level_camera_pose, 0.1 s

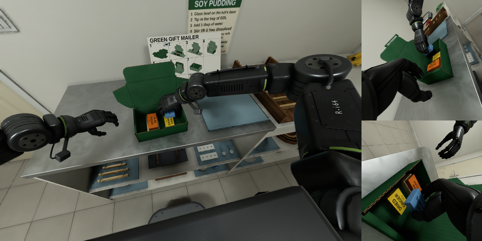R -52 435 395, -11 90 42, -97 0 -26, 40, tips 13 13 105, 18 66 106, 3 65 106, -11 58 101, -23 61 91. L -264 396 271, 7 95 31, -72 27 -64, 40, tips 13 -13 104, 18 -65 105, 3 -65 105, -10 -66 102, -23 -67 92. Base. Head -12 52. Camera 534, 0 79 61, 100 0 0
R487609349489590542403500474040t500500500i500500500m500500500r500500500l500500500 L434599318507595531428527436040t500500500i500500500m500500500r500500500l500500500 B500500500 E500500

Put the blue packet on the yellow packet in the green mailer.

R485622348488590542404500473025t501516497i499491499m500494499
